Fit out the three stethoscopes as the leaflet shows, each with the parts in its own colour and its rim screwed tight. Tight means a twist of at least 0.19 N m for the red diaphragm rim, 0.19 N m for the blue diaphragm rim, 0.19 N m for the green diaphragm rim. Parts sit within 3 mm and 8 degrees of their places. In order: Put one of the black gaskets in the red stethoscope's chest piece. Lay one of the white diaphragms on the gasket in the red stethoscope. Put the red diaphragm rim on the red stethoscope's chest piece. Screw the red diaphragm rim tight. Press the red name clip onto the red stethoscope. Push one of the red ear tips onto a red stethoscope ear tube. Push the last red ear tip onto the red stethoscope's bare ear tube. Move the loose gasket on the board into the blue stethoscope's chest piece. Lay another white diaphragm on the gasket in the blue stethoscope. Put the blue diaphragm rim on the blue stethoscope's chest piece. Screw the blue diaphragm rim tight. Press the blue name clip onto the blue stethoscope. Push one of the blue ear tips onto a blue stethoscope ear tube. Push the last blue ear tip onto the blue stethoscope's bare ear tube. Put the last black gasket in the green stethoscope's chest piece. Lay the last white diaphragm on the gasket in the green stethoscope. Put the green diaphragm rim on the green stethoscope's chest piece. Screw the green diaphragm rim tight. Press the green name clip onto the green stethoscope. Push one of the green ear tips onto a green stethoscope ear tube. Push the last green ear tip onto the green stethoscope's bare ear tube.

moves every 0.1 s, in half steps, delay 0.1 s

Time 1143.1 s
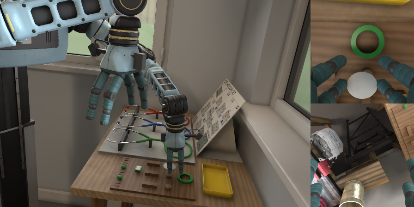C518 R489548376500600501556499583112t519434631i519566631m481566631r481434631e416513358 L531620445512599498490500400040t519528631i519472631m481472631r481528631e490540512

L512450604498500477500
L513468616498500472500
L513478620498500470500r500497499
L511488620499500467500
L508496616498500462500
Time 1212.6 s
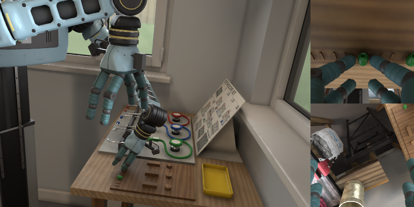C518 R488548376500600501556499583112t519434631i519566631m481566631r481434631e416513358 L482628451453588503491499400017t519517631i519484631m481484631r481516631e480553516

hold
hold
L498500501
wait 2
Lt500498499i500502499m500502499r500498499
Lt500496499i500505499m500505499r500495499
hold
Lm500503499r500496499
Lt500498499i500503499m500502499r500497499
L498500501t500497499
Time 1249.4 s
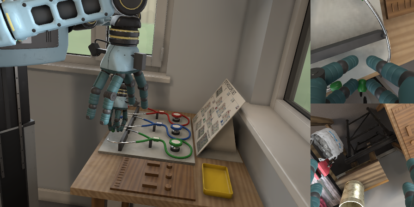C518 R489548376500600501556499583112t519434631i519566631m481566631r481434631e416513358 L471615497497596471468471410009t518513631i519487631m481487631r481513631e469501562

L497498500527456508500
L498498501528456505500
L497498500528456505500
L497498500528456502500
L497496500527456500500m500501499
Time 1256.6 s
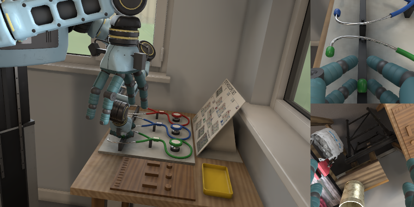C518 R489548376500600501556499583112t519434631i519566631m481566631r481434631e416513358 L480618498507571570600500490010t518513631i519487630m481486631r481514631e490538521

hold
Li500496502m500499501r500501501
Lt500501500
hold
Lm500501500
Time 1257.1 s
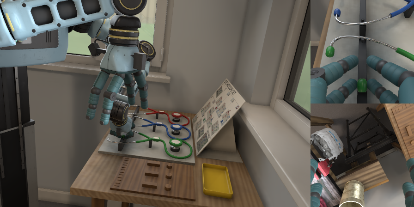C518 R488548376500600501556499583112t519434631i519566631m481566631r481434631e416513358 L480618498507571570600500490010t518513631i519487631m481486631r481514632e490538521

hold
L497496500
L497492500r500499499
L493488500
L484488499
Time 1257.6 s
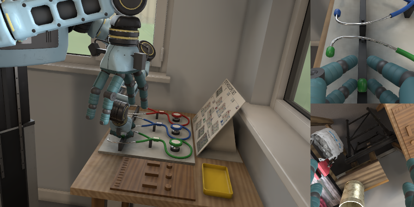C518 R489548376500600501556499583112t519434631i519566631m481566631r481434631e416513358 L480618498507571570600500490011t518513631i519486631m481486632r481514632e490537521

L463490499e501500494
L441496500m500501499
L432502501e503504476
L434508500
L448512500r500499500
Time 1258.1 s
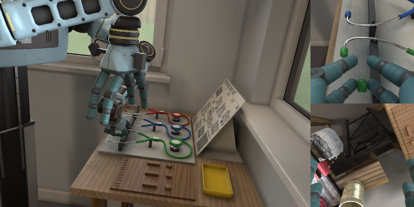C518 R489548376500600501556499583112t519434631i519566631m481566631r481434631e416513358 L473617498507571570600500490011t518513631i519486631m481486631r481514631e490538520

L464512498
L481510497
L489506495
hold
Lr500498500
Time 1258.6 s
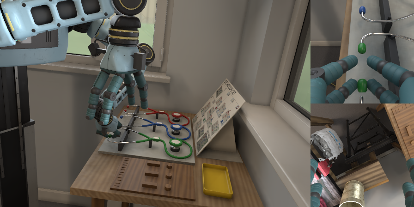C518 R488548376500600501556499583112t519434631i519566631m481566631r481434631e416513358 L466619497507571570600500490011t518513631i519486631m481486631r481514631e490540516

L497498500
hold
Lm500501500
hold
Lr500499499
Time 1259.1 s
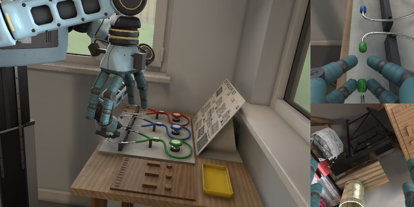C518 R488548376500600501556499583112t519434631i519566631m481566631r481434631e416513358 L466619497507571570600500490011t518513631i519486631m481486631r481514632e490540516

L500502500
L500504500
L499504498m500502500
L498502497
L498500494
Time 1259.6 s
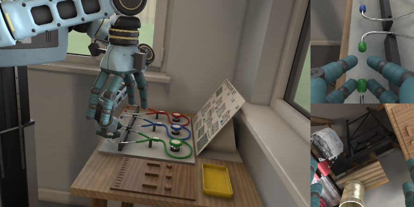C518 R488548376500600501556499583112t519434631i519566631m481566631r481434631e416513358 L466619497507571570600500490011t518513631i519486631m481486631r481514631e489540516

L497500492m500502499
hold
hold
hold
hold
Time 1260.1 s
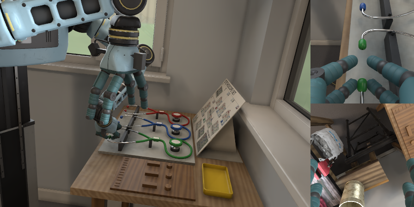C518 R488548376500600501556499583112t519434631i519566631m481566631r481434631e416513358 L466620496507571570600500490011t518513631i519486631m481487631r481514631e489541515

L498498501
L498496504
hold
L498494504
L498496501
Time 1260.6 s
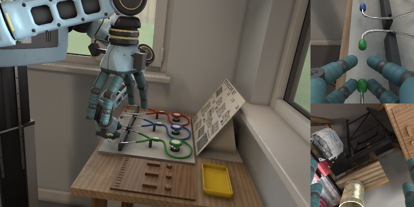C518 R488548376500600501556499583112t519434631i519566631m481566631r481434631e416513358 L466619496507571570600500490011t518513631i519486631m481487631r481514631e489540516

L499496498
L499498496
L498498494
Lm500501499
Lr500498500
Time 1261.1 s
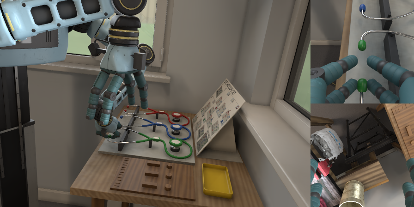C518 R488548376500600501556499583112t519434631i519566631m481566631r481434631e416513358 L466619496507571570600500490011t518513631i519486631m481487631r481514631e490540515

hold
Lm500501500
hold
hold
hold
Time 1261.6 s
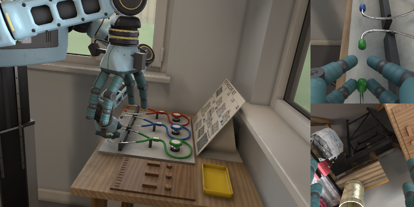C518 R488548376500600501556499583112t519434631i519566631m481566631r481434631e416513358 L466619496507571570600500490011t518513631i519486631m481486631r481513631e490540515

hold
L497500500r500499499
L497502500
hold
L499502498
hold
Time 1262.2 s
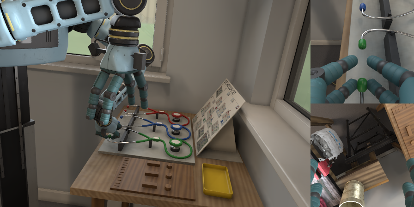C518 R488548376500600501556499583112t519434631i519566631m481566631r481434631e416513358 L466619496507571570600500490011t518513631i519486631m481486631r481514631e489541515

hold
hold
L497500500
L497502500
hold
L497502502
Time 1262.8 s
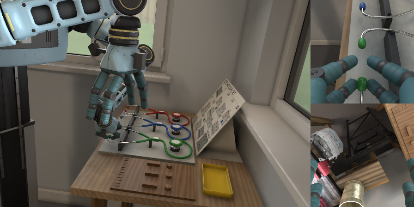C518 R488548376500600501556499583112t519434631i519566631m481566631r481434631e416513358 L466620495507571570600500490011t518513631i519486631m481486631r481513631e489541515

hold
Lr500499500
hold
hold
Lm500501500
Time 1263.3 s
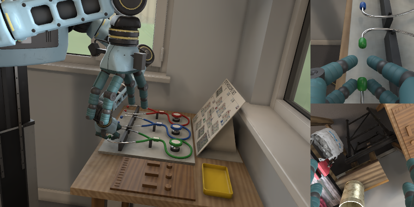C518 R488548376500600501556499583112t519434631i519566631m481566631r481434631e416513358 L466620496507571570600500490011t518513631i519486631m481487631r481513631e489541515

hold
hold
Lt500503500i500497500m500498500r500503500
Lm500497500
Li500498500r500503500
hold
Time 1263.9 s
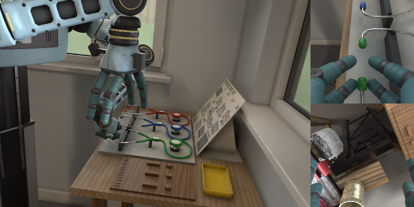C518 R488548376500600501556499583112t519434631i519566631m481566631r481434631e416513358 L466620496507571570600500490016t518516631i519484631m481485631r481515631e489541515

hold
L498496501
L498494501
L498492501
hold
L498496501
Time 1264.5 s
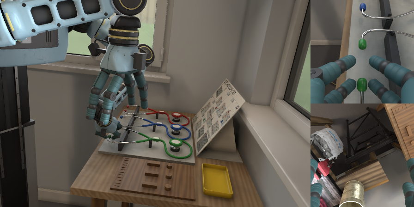C518 R488548376500600501556499583112t519434631i519566631m481566631r481434631e416513358 L466619496507571570600500490016t518516631i519484631m481484631r481516631e489541515

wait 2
Lt500495500i500505500m500505500r500495500
L498498501
Li500505500m500505500r500495500
Lt500495500i500505500m500501500r500499500
Lt500495500i500505500
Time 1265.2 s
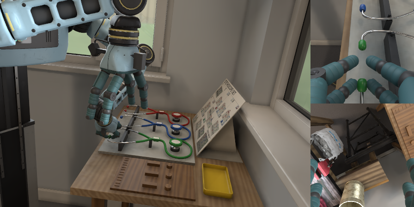C518 R488548376500600501556499583112t519434631i519566631m481566631r481434631e416513358 L466619496507571570600500490008t518512631i519488631m481486632r481514631e490540515

Lt500495500i500505500m500500499r500500499
Lt500495500i500505500
Lt500495498i500509496m500512496r500489496
Lt500487492i500521487m500525488r500476488
Lt500479486i500532476m500536477r500465478
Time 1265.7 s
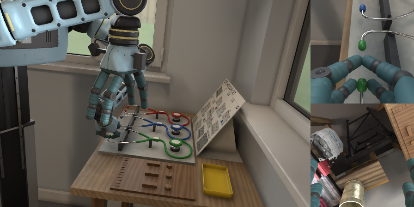C518 R488548376500600501556499583112t519434631i519566631m481566631r481434631e416513358 L466619496507571570600500490000t518506631i519493632m481486631r481513631e490540516

L497498500t500478484i500534473m500538473r500463474
Lt500478486
Lt500479486m500537474r500464475
hold
hold
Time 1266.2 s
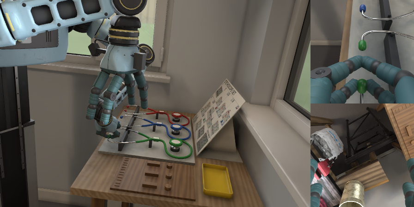C518 R489548376500600501556499583112t519434631i519566631m481566631r481434631e416513358 L466619496507571570600500490000t518505629i519495630m481489631r481511630e490540516

hold
hold
L497500495
L497500492e505496487
L496498488
L495498486e510492476
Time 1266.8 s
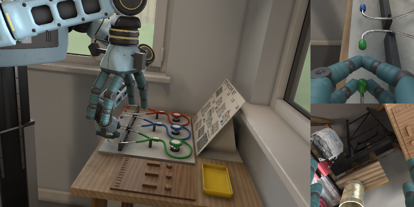C518 R489548377500600501556499583112t519434631i519566631m481566631r481434631e416513358 L466619496507571570600500490000t518505629i519495630m481489631r481511630e490540515

L497498485
L496498483
L496496481
L496496481
hold
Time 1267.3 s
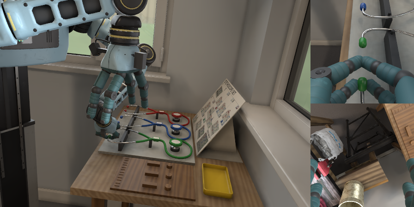C518 R489548377500600501556499583112t519434631i519566631m481566631r481434631e416513358 L466619495507570571600500490000t518505629i519495630m481489631r481511631e491540512

hold
hold
hold
hold
L498496490
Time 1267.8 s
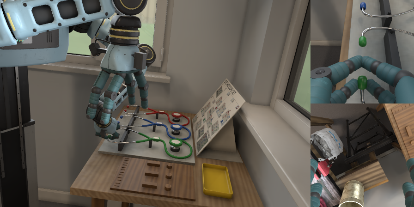C518 R489548377500600501556499583112t519434631i519566631m481566631r481434631e416513358 L466619494507570571600500490000t518505629i519495630m481489631r481511631e491540511

L498496494
L499496498
L497498500
L497498500
hold
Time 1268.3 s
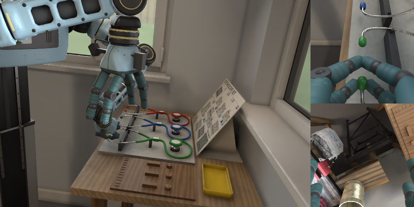C518 R488548376500600501556499583112t519434631i519566631m481566631r481434631e416513358 L466619494507570571600500490000t518505629i519495630m481489631r481511630e491540512

hold
Li500532474
Lt500486492i500524483m500528483r500472483
Lt500500499i500505496m500511495r500489495
Lt500510502i500490501m500497500r500503500
Lt500511502i500489502m500495501r500505501
Li500490502m500495500r500505501
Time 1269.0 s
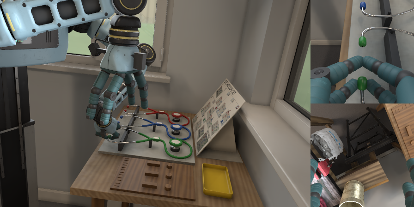C518 R489548376500600501556499583112t519434631i519566631m481566631r481434631e416513358 L466619494507571570600500490000t518508629i519494629m481488631r481513631e491539512

L497498500i500494501m500496500
Lm500499500r500501500
hold
L498498504
L499498506
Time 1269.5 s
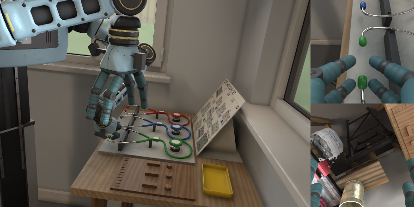C518 R488548376500600501556499583112t519434631i519566631m481566631r481434631e416513358 L466619494507571570600500490016t518516631i519484631m481483631r481516631e491539512

L499496508
hold
L499496506
hold
hold
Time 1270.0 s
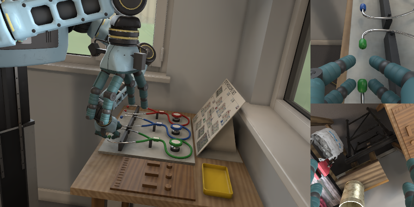C518 R488548376500600501556499583112t519434631i519566631m481566631r481434631e416513358 L466619495507571570600500490016t518516631i519484631m481484631r481516631e491539513

hold
Lt500495500i500505500m500506500r500494500
hold
Lt500495500i500505500m500506500
Lt500495500i500505500m500501500r500500499
Lt500495500i500505500m500500499r500500499
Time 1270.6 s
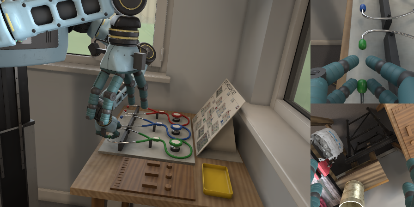C518 R488548376500600501556499583112t519434631i519566631m481566631r481434631e416513358 L466618495507571570600500490007t518511631i519488631m481486632r481514632e491539513

Lt500495500i500505500
Lt501495500i500505500
Lt501494497i500509496m500513495r500489496
Lt500487492i500521487m500526487r500476488
Lt500479485i500532475m500537476r500465477
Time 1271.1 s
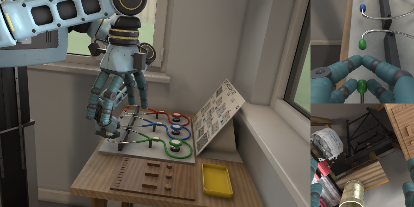C518 R488548376500600501556499583112t519434631i519566631m481566631r481434631e416513358 L466619495507571570600500490000t519506631i519494631m481487631r481513631e491539513

Lt500478484i500534473m500539473r500463474
L499500498t500478485i500533474
L499502498t500479486
hold
hold
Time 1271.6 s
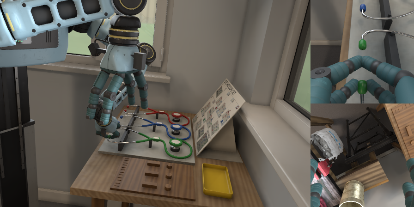C518 R488548376500600501556499583112t519434631i519566631m481566631r481434631e416513358 L466619496507571570600500490000t519505629i519495630m481489631r481512630e491539513

Lr500464475
L497500500
hold
hold
hold
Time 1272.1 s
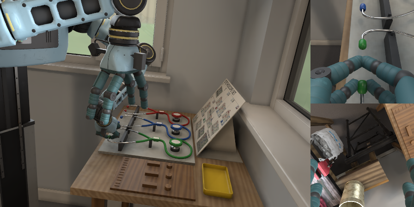C518 R488548376500600501556499583112t519434631i519566631m481566631r481434631e416513358 L466619496507571570600500490000t519505629i519495630m481489631r481512630e491539513

hold
L498500497
L498498494
L499498491
L498498487
L499498484
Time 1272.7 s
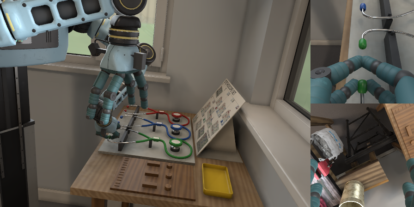C518 R489548377500600501556499583112t519434631i519566631m481566631r481434631e416513358 L466619495507571570600500490000t519505629i519495630m481489631r481512630e491539513

L497498482
hold
hold
hold
hold
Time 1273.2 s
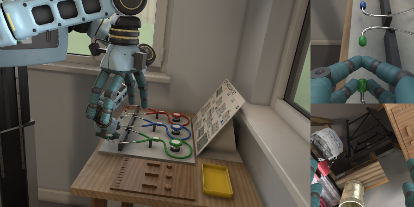C518 R489548377500600501556499583112t519434631i519566631m481566631r481434631e416513358 L466619494506571571600500490000t519505629i519495630m481489631r481512630e491540512

hold
hold
L499496491
L499496488
hold
L498496490
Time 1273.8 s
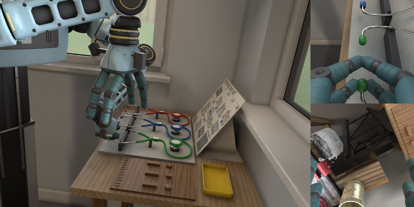C518 R489548377500600501556499583112t519434631i519566631m481566631r481434631e416513358 L466619494506571571600500490000t519505629i519495630m481489631r481512630e491540511

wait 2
L498496494
L499498498
L498498504
L499500506
L499500506
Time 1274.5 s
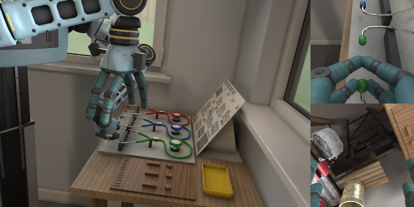C518 R488548376500600501556499583112t519434631i519566631m481566631r481434631e416513358 L466619494507571570600500490000t519505629i519495630m481489631r481512630e491540511

hold
hold
L497500507
L499500508
hold
L499500508
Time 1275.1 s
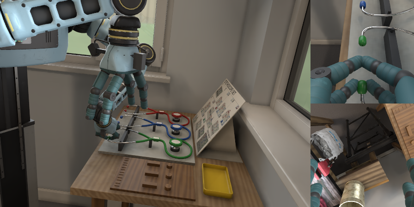C518 R488548376500600501556499583112t519434631i519566631m481566631r481434631e416513358 L466619494507571570600500490000t519505629i519495630m481489631r481511630e491539512

hold
hold
L498498504t500482489i500529478m500534477r500467479
L497498502t500494495i500514490m500519489r500482490
Lt500509501i500493499m500499498r500501499
Lt500514502i500485502m500492500r500508501
